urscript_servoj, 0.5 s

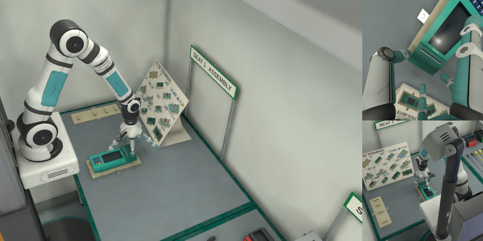R joints -8 21 132 -1 27 -64, 437 49 79, 0 -1 -100, 30 95 -1, 87, tips 0 -51 147, 110 -36 132, 31 42 147, -30 41 147, -112 -36 130. Torso joints 697. Base. Camera 46 -1010 1182, 40 66 -64, 88 -47 7
servoj([-0.1320, 0.3720, 2.3078, -0.0198, 0.4629, -1.1157])
rq_move(115)
set_thumb([0.000, -0.051, 0.147])
set_index([0.110, -0.036, 0.132])
set_middle([0.031, 0.042, 0.147])
set_ring([-0.030, 0.041, 0.147])
set_little([-0.112, -0.036, 0.130])
set_torso([0.697])
set_base([0.000, 0.000, 0.0000])

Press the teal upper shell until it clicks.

servoj([-0.1899, 0.3150, 2.3140, -0.1245, 0.5393, -1.0085])
rq_move(114)
set_thumb([0.000, -0.052, 0.147])
set_index([0.114, -0.037, 0.128])
set_little([-0.113, -0.036, 0.129])
set_base([0.000, 0.000, -0.0001])
